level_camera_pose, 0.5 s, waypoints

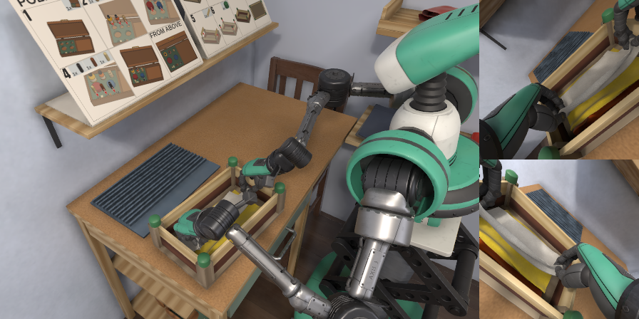R 36 701 671, -2 100 3, -84 -3 54, 0, tips 17 55 119, 22 67 128, 4 64 125, -10 43 56, -22 42 51. L -102 700 503, -2 100 1, 67 2 -74, 0, tips 17 -43 123, 23 -57 124, 4 -52 125, -10 -42 56, -22 -41 51. Base. Camera 1585, 0 65 76, 100 0 0
R509675418498600503416497554000t500500500i500500500m500500500r500500500l500500500 L475675376498600501567502426000t500500500i500500500m500500500r500500500l500500500 B500500500

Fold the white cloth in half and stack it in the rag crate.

R507668419t501508495i499490498 L473668377t501482491i498506498m501510495
